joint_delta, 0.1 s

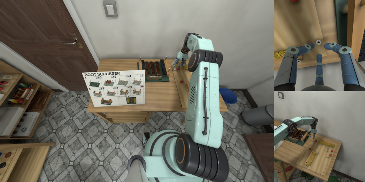R joints 15 66 41 2 68 -62, 666 -175 89, 0 0 -100, 68 73 0, 33, tips 0 -25 147, 21 12 146, -21 13 146. Torso joints 308. Base. Head 0 62. Camera 34 210 741, 47 0 -88, 0 -100 0

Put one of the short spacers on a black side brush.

R501519498500480501501i500500500m500500500 B500500500
